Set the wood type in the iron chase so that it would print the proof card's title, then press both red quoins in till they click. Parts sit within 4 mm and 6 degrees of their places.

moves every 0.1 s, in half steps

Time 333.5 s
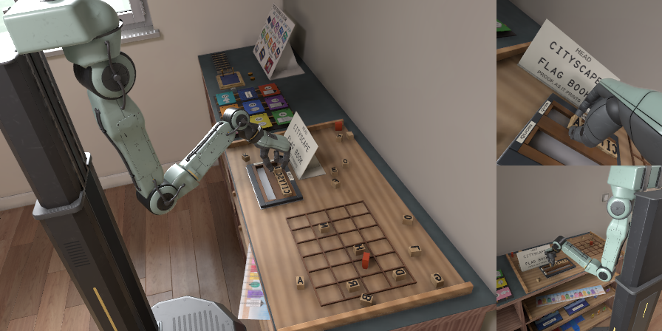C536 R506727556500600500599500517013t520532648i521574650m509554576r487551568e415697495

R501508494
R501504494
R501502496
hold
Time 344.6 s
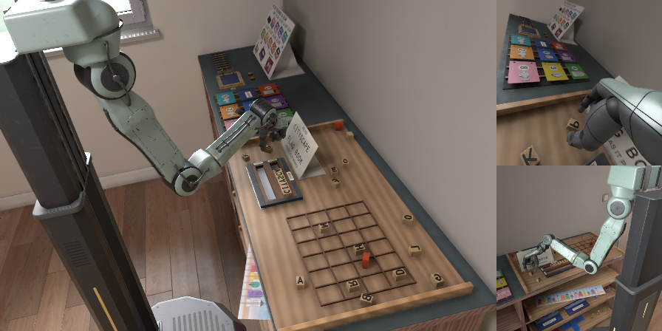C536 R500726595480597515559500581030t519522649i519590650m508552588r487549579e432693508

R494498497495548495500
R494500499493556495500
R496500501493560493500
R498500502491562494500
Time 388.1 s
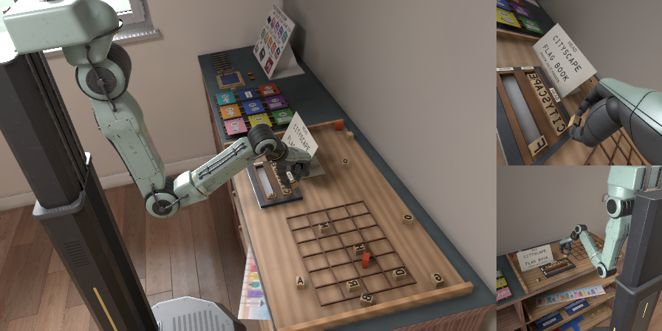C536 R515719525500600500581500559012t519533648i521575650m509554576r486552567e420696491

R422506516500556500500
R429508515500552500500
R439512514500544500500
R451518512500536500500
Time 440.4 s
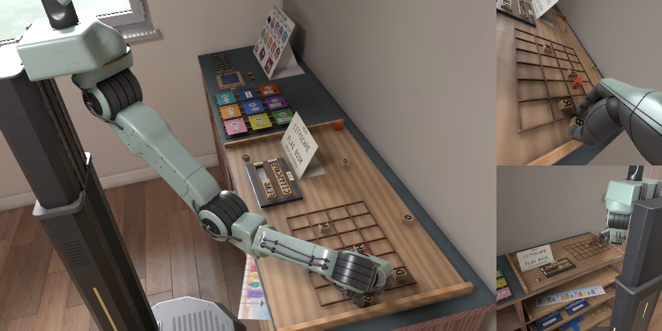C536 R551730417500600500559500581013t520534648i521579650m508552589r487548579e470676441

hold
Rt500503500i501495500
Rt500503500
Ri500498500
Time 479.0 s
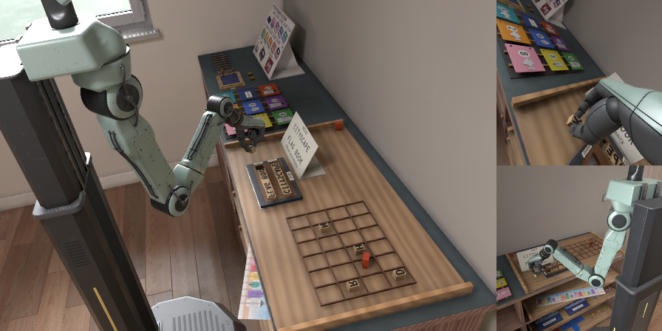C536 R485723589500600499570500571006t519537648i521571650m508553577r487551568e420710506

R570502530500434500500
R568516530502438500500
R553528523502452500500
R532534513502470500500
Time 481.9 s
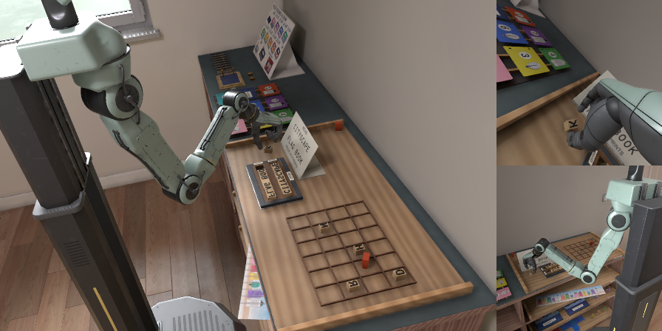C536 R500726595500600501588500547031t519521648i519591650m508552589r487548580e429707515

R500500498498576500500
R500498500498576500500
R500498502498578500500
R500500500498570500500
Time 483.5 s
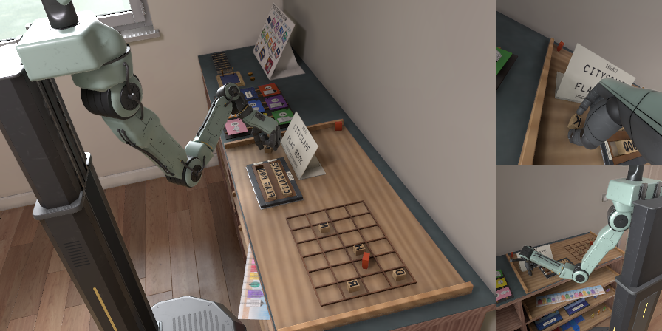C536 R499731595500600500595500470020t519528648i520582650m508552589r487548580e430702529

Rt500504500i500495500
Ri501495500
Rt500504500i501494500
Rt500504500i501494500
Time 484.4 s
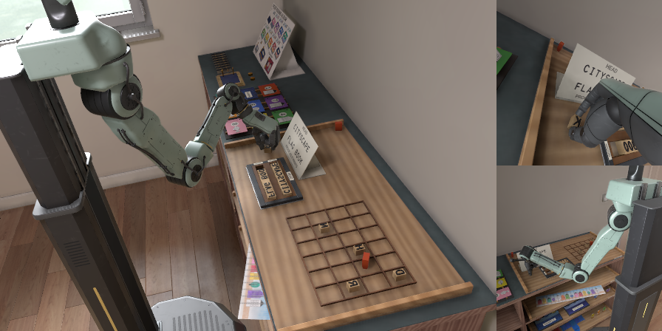C536 R499730595500600500595500470012t519532648i521574650m508552587r487548577e430702529

R500498498m500500496r500500496
R499486496500498500500m500500496
R498472489500496500500m500500496r500500497
R491460468500486500500m500500496r500501497
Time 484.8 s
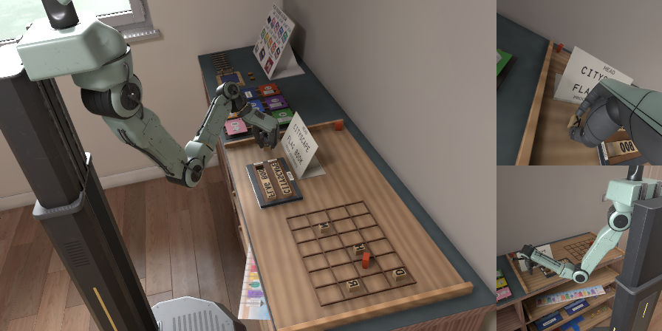C536 R499727594500600500596500472012t519532648i521574650m508552582r487548573e430702529

R483456442500474500500
R478464423500466500500i501490498m500500496r500501497
R478478415500462500500
R478494413500462500500m500501497r500501497
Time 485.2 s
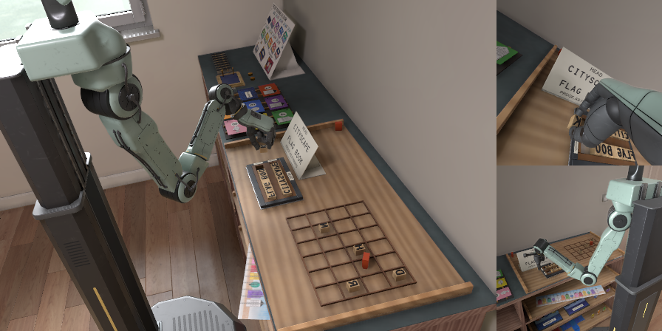C536 R495720579500600500600500496012t519533648i521575650m508552578r487549570e425708514

R477506417500464500500
R481514434498470502500
R487518455498480502500m500501499r500502499
R493514479500490500500
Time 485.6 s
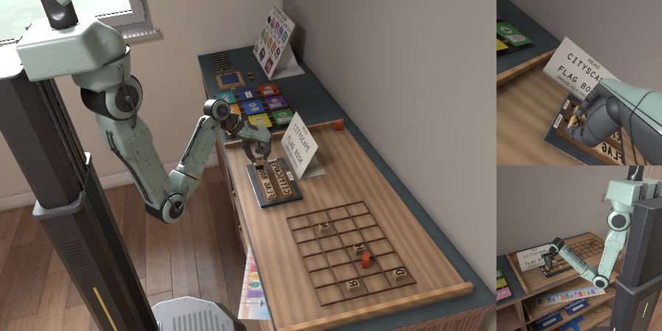C536 R491722564500600500598500518012t519533648i521575650m508554576r487551568e416711499

R499506496500498500500
hold
hold
R502512498500504500500
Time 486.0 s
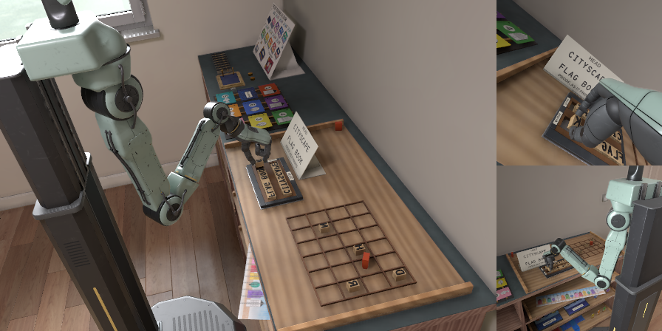C536 R491723564500600500598500519013t519533648i521575650m508554576r487552567e415711498

R504522499500508500500
R502522498
R500518500
R500514498
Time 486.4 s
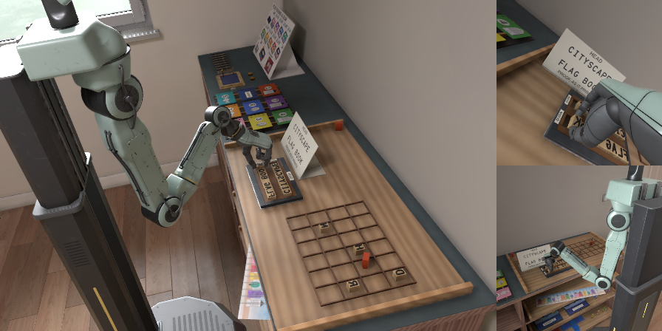C536 R491727563500600500599500516013t519533648i521575650m508554576r487552567e414712496

R501510496
R501504494
R501502496
hold
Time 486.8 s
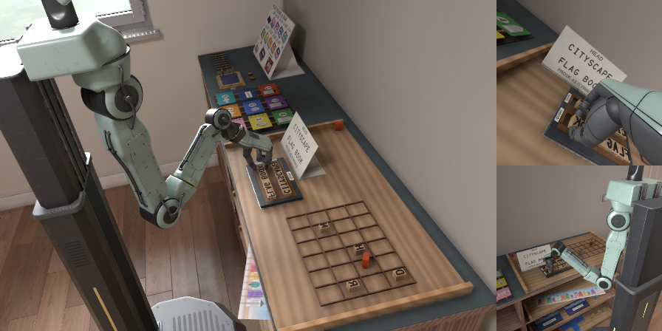C536 R491729562500600500599500516013t519532648i521574650m508554576r487552567e413712495

hold
R500502498t501505499i501495498
R500504498t501500500i500499500
Rt500499500i500501500
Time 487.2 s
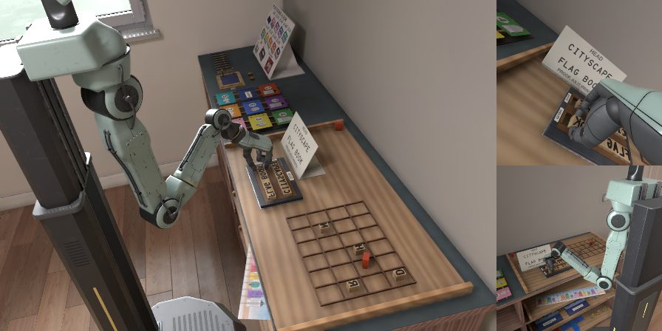C536 R491729562500600500599500516014t520531648i521574650m508554576r487552567e413712495

hold
Rt499500500i500502500
Rt500499500
R500502500t500496500i499507500m500500501r500500501
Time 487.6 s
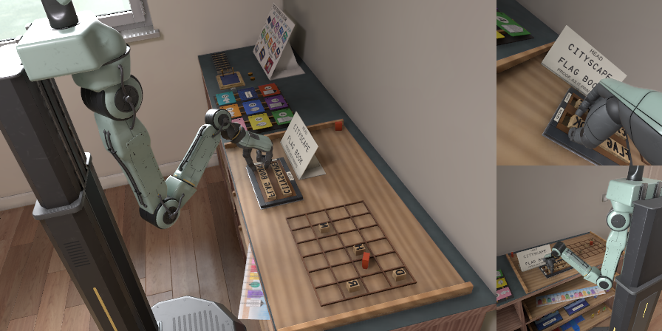C536 R491729562500600500599500516016t519529648i521575650m508554576r487552567e413712495

R500500500t501491500i498515500m500500502r500498505
R502492500t500489500i497520500m500498508r500498506
R502480500t500493500i498518499m500500507r500499506
R502464502i499509500m500500507r500499507
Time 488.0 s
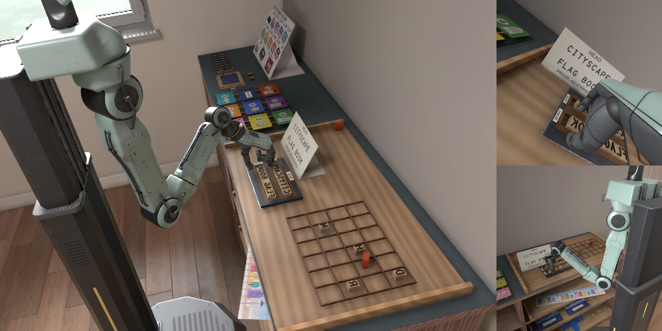C536 R491726562500600500599500516035t519519648i519594649m508553583r487550574e414712496

R508446503t500501500m500500507r500499506
R519428509502502500500t500502500i500497500r500498505
R532414517504504501500i501495500
R546416526506504501500
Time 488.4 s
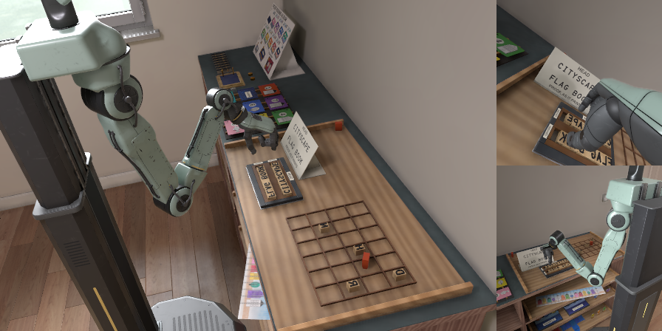C536 R497709565500600503599500514032t519521648i519592649m508553589r487548580e423710505

R559428534506506501500
R571442538508506501500
R578454543510506502500m500500501
R580466546510508502500
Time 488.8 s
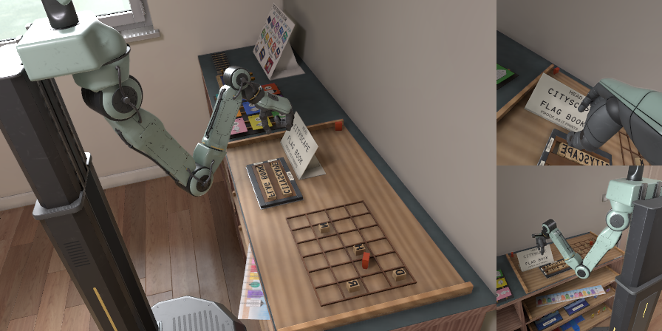C536 R513697574498600509600501509031t519521648i520591650m508553589r487548580e439703519

R583476548510508500500
R585486551512508498500
R585494551512508498500
R585502551512510498500
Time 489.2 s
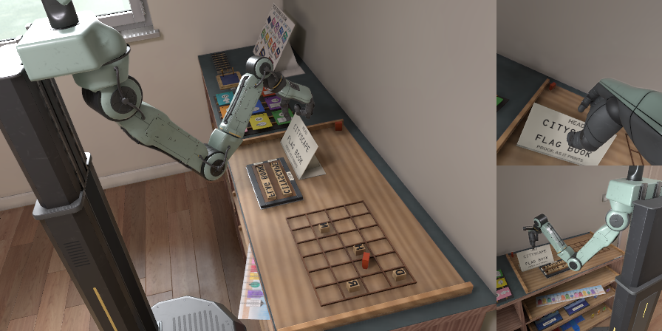C536 R531694586499599517600501503031t519521648i520591650m508553590r487548580e451695527

R585508553512510498500
R584516554512508498500
R582522554512508498500
R578530554513508496500
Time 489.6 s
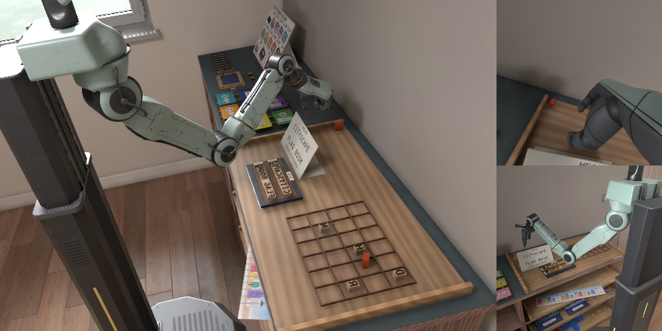C536 R550698598499597525600501497031t519521648i520591650m508553590r487548580e461686533

R576536553511508496500
R568544552511508498500
R563548551511506498500
R551556547509506495500
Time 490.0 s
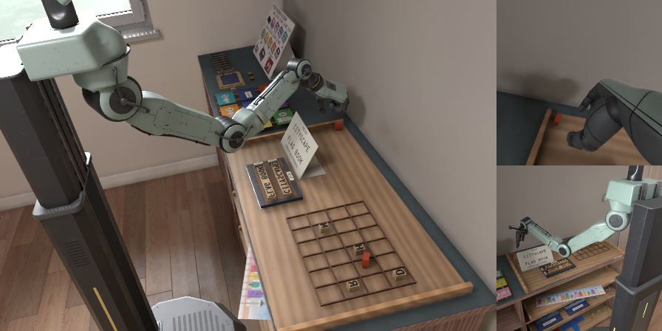C536 R565707610501595531600502492031t519521648i520591650m508553590r487548580e469677538

R540560541
R530560537505504497500
R519556532
R509548522
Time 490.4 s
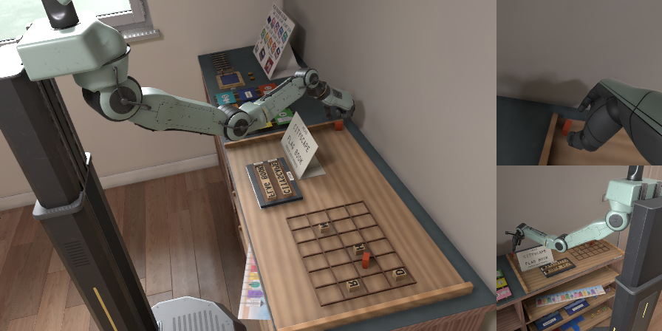C536 R572719617502594533599501490031t519521648i520591650m508553590r487548580e473669542

R502528511502500498500
hold
hold
hold
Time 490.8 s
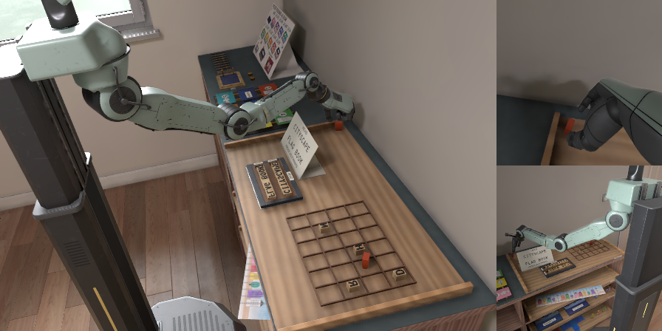C536 R572721618503594534599500490031t519521648i520591650m508553590r487548580e473669543

R497512506500502500500t500502500i500498500
R498524510500504500500t500504500i500496500
R500528510500504498500t500504500
R501526508t500504500i500496500
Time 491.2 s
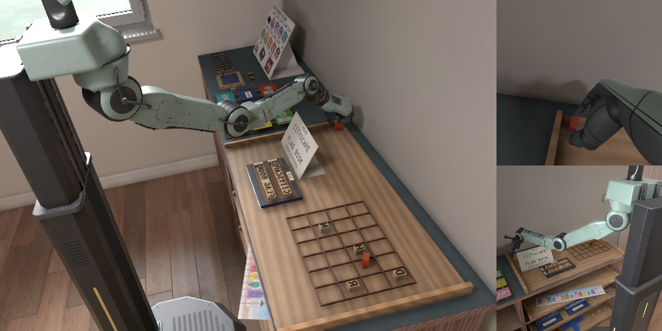C536 R572726620504594534599500488026t519525648i520588650m508553590r487548580e473667544

R499520506t500504500i500497500
R499510504i500497500
Rt500503500i500496500
R500500500t500504500
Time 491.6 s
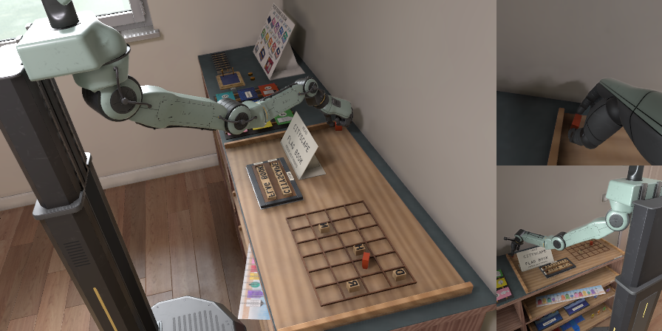C536 R572728621505594534599500488021t519528649i520584650m508553590r487548580e474666545

Ri500497500
Rt500504500i500497500
Rt500504500i500497500
Rt500504500i500497500
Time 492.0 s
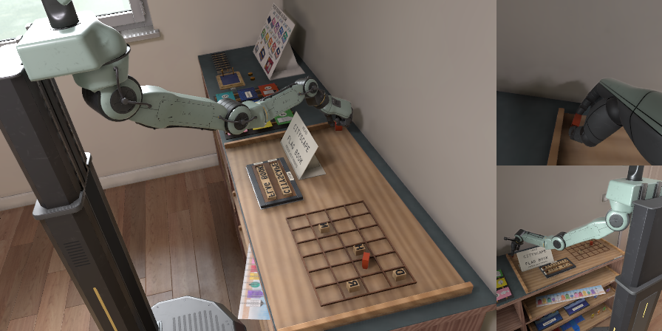C536 R572728620505594534599500488014t520533649i520581650m508553590r487548580e474666545

Rt500504500i500496500
Rt500504500
Rt500499500i500501500
Rt500504499i500497499m500500499r500500499
Rt500508498i501492498m500499496r500500497
Rt501511497i502489497r500500496
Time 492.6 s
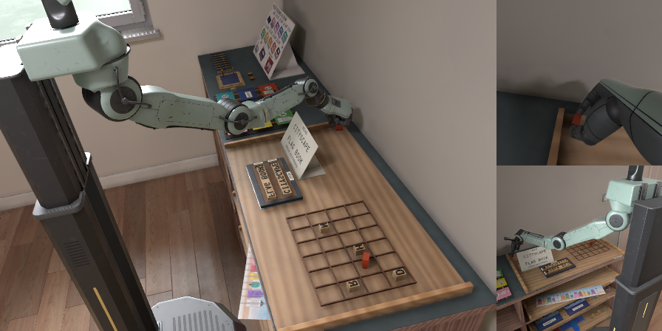C536 R572728620505594534599500488011t520536648i520579650m508553589r487548579e474666545

Rm500500496
Rm500500496r500500496
Rt501510498m500500496
Rm500500496r500500497
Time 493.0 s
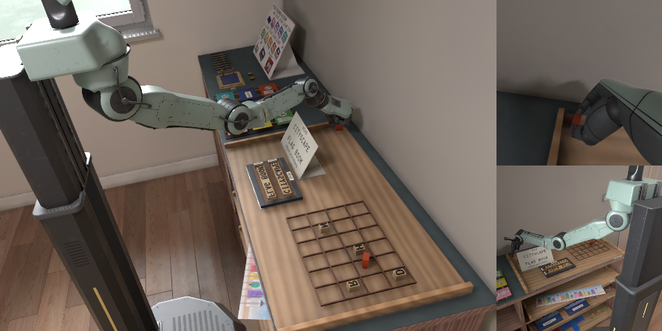C536 R572728620505594534599500488010t519536648i521578649m508552583r487548574e474666545

Rm500500496r500501497
R500498500
R500484500m500500496r500501497
R498464500
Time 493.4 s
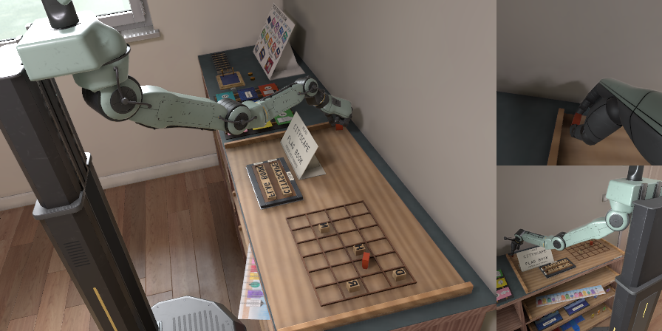C536 R572727621505594534599500488010t519536649i521578649m509552579r487549571e473666545

R493440495m500501497r500501498
R489420490500498502500
R482414487t502510497m500501499r500502498
R475414480500496500500
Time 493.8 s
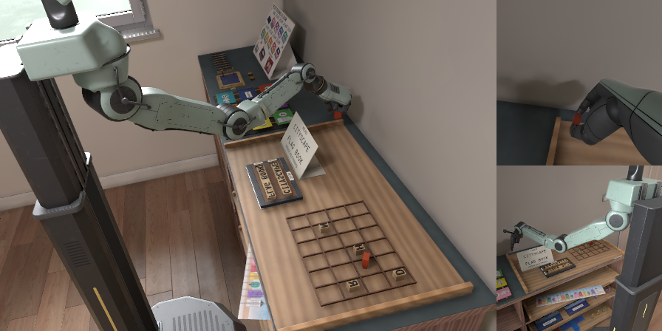C536 R569711619504594534599500488010t520536649i521578649m509553576r487550568e472670543

R466418474500494500500
R457426467498494502500
R450434461498492502500
R442442456500492502500
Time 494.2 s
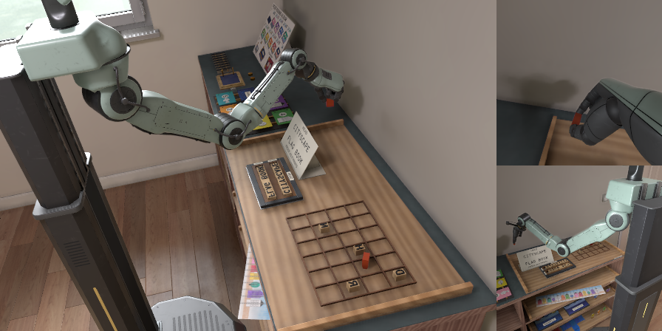C536 R560694612503594534600499493010t520536648i521578649m508554576r487551567e468677539

R436452449500490502500
R426464443500488502500
R421474436500488502500
R418488434498488502500
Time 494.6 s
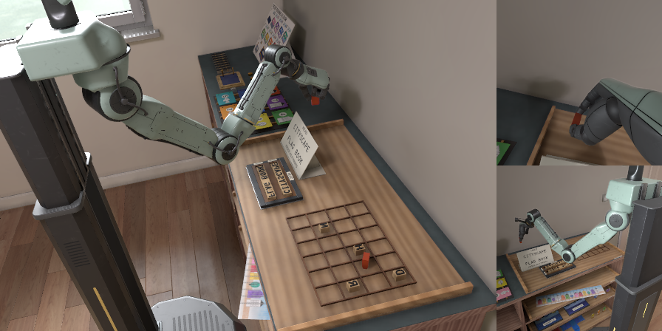C536 R544685600501594535600499500010t520536648i521578649m508554576r487551567e461686532

R416500433498488502500
R415514437499488504500
R417526438499488504500
R421538438498488502500
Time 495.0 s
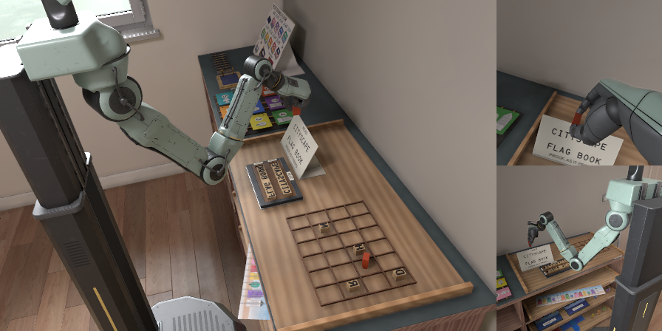C536 R525687585498594535600499509010t520536648i521578649m508554576r487551567e450697522

R425550441498490502500
R430564446499490504500
R437574451500490502500
R450586461500492502500
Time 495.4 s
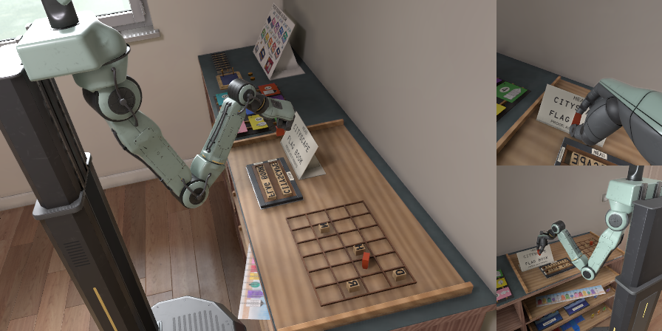C536 R510700573495594534599499516010t520536648i521578649m508554576r487551567e433707508

R461594469500494502500
R475586480
R489568492
R496540497
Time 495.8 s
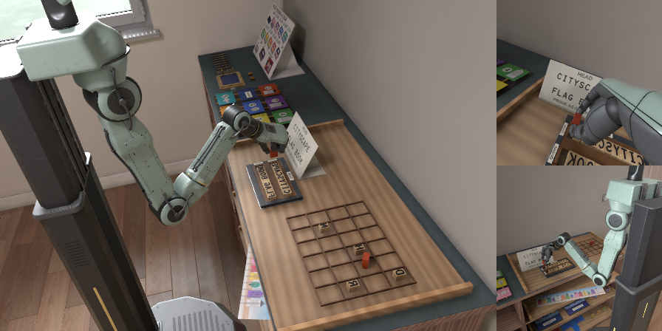C536 R504718569494594534598500519010t520536648i521578649m508554576r487551567e419711497

hold
R500502500
hold
hold
R498506500496502499500
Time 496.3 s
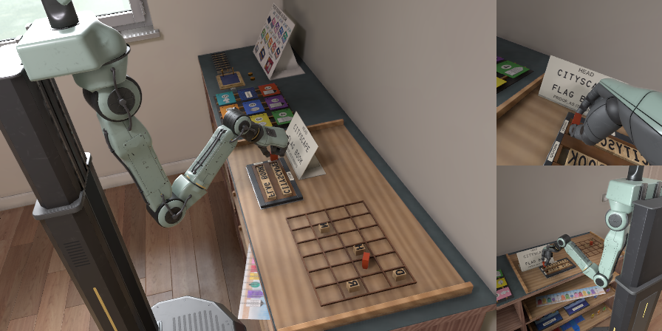C536 R504720569494594534598500519010t520536648i521578649m508554576r487551567e418711496

R496514497492504499500
R496518497
R498518500
R500518500
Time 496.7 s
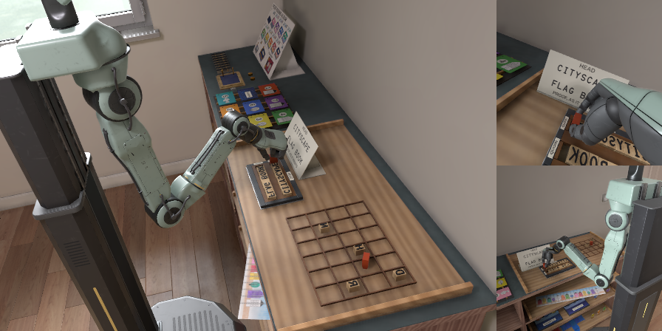C536 R503724568495595531599500517010t520536648i521578649m508554576r487551567e417711496

R500516500
R500512500
R500510500
hold
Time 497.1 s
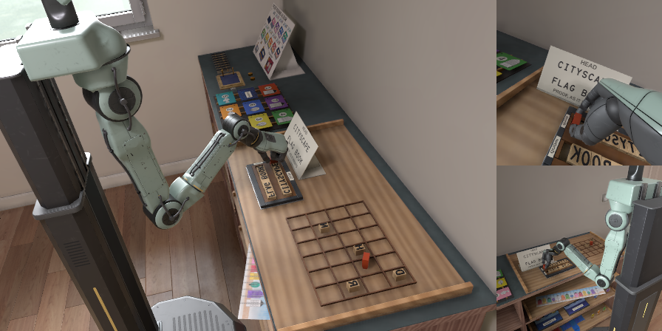C536 R503727568495595531599500517010t520536648i521578649m508554576r487551567e416712495

hold
hold
R500500500t501506499i501494499
R500502500t500501500i500499500
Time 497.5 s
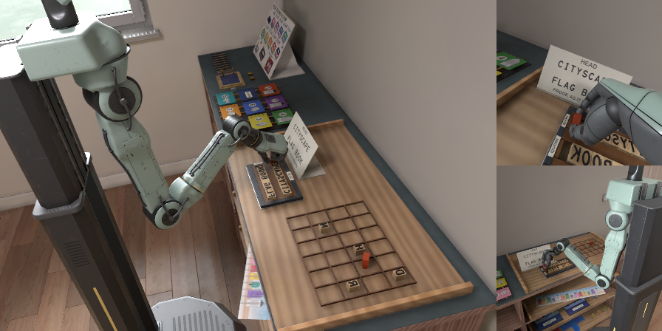C536 R503727568495595531599500517011t520536648i521578650m508554576r487551567e415712495

Rt500499500i500501500
hold
Rt500499500i500501500
Rt500499500i500501500
Rt500496500i499504500
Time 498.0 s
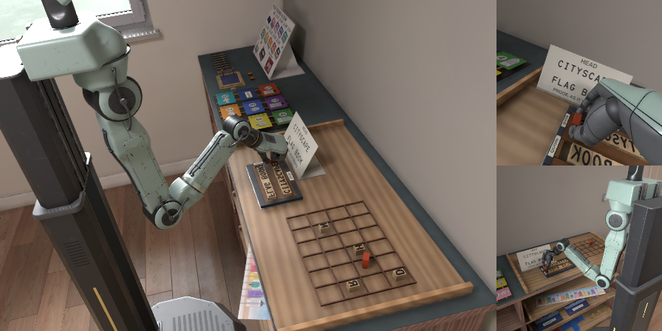C536 R503727568495595531599500517014t520534649i521580650m508554576r487551567e415712495

R500496500t500490500i499509500m500499506r500498505
R500488500t500488500i499510500m500499507r500499506
R500482500t499491500m500500507r500499508
R500476500i500503500m499500507r500499507
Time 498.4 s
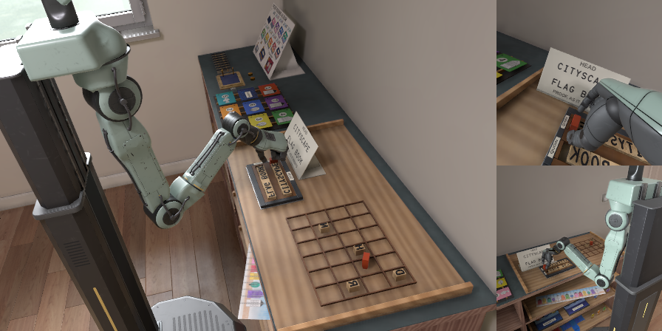C536 R503724568495595531599500517030t520522649i520590650m508553583r487550575e416712495

R500472498m499500506r500499506
R507468485498500500500m500500505r500499504
R516466466496500499500m500500503
R528468442492500499500
